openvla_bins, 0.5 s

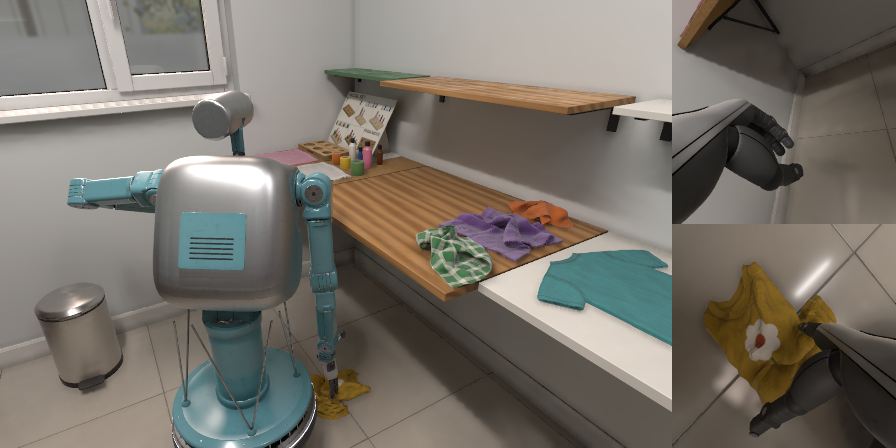R -49 578 1679, -36 32 88, 35 92 -19, 96, tips 15 -6 125, 27 143 98, 4 153 102. L -527 66 1708, 8 91 42, -42 41 -81, 23, tips 15 -28 124, 21 -67 126, 4 -66 125. Base. Camera 1328, -2 -91 -41

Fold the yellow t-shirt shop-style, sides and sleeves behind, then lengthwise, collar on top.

121 123 137 131 129 130 255 128 128 128 128 128 128 128 128 128 128 128 128 128 128 128 62 128 128 128 128 128 128 128 128 128 128 128 128
